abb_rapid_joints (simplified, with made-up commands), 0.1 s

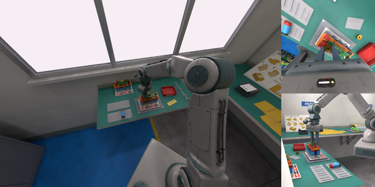R joints -30 36 28 95 -20 54 159, 405 416 123, -1 0 -100, 100 -6 -1, 24. Torso joints 487. Base. Head 32 50. Camera -11 191 694, 55 34 -76, 53 -85 0
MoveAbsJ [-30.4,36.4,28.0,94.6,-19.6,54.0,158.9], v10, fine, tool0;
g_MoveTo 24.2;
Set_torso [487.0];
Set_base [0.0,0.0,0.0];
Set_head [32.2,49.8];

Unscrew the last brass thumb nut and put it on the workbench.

MoveAbsJ [-28.4,37.1,31.1,94.4,-22.0,54.8,145.7], v150, fine, tool0;
g_MoveTo 18.5;
